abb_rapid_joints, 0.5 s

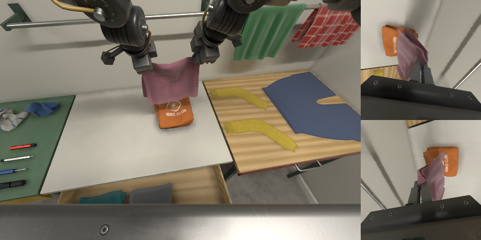R joints 115 18 -98 101 -67 -7 68, 616 -57 1260, 52 24 -82, -80 -20 -56, 6. L joints 129 15 -114 115 -67 -6 110, 573 114 1260, 58 0 -81, 80 20 57, 5. Torso joints 868. Base. Head 0 54. Camera 123 0 1553, 58 0 -81, 0 -100 0
T_ROB_R: MoveAbsJ [114.7,18.4,-98.1,100.7,-67.3,-6.8,68.2], vmax, fine, tool0;
T_ROB_R: g_MoveTo 5.5;
T_ROB_L: MoveAbsJ [129.2,14.6,-114.4,114.6,-67.0,-6.3,109.7], vmax, fine, tool0;
T_ROB_L: g_MoveTo 5.0;
Set_torso [867.5];
Set_base [0.0,0.0,0.0];
Set_head [0.0,54.4];

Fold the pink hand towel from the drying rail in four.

T_ROB_R: MoveAbsJ [114.9,17.6,-98.2,100.2,-67.6,-6.7,68.3], vmax, fine, tool0;
T_ROB_R: g_MoveTo 2.5;
T_ROB_L: MoveAbsJ [129.2,15.2,-114.5,115.0,-66.9,-6.3,109.6], vmax, fine, tool0;
T_ROB_L: g_MoveTo 0.0;
Set_base [0.0,0.0,6.3];
